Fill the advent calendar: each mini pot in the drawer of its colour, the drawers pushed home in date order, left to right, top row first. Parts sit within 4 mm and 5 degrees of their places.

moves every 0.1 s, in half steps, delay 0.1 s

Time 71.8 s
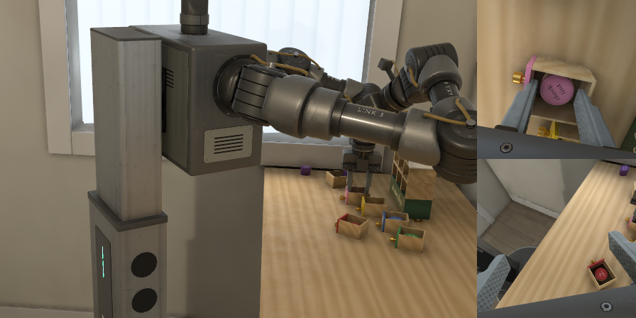C519 R568592593452562562580501560110e595572492 L594665666499600500599501489035e537574668

hold
hold
L498484500
L498464502500502500500
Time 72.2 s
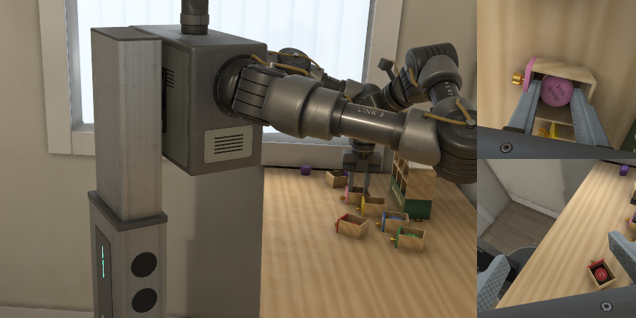C519 R568592593452562562580501560110e595572492 L594666666499600500599501489034e537574669

L491442515500520500500
L481430527500544500500
L471446539500566500500
L465476547498578500500
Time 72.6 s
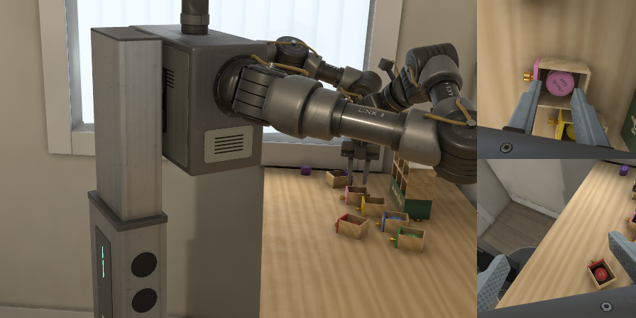C519 R568592593452562562580501560110e595572492 L592653670500600501595500468034e534562680

L462496552498586500500
L462498552500586500500
L460498552500588500500
L463496550500588500500
